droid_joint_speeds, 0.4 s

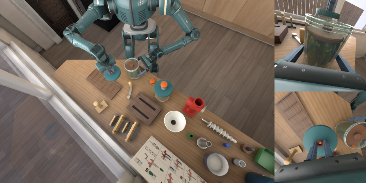R joints 94 29 -81 84 -87 102 -164, 510 -133 175, -1 0 -100, -63 77 1, 21. L joints 25 45 -58 120 -152 16 17, 426 7 49, 53 -82 -22, -84 -55 0, 107. Torso joints 403. Base. Camera 905 170 885, -33 -15 -93, -7 99 -14

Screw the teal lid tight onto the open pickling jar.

[0.03, -0.17, 0.04, 0.09, 0.05, 0.03, -0.17, 0.84, -0.01, 0.00, -0.01, -0.02, -0.01, -0.02, -0.01, 0.07, 0.007, 0.000, 0.000, 0.000]
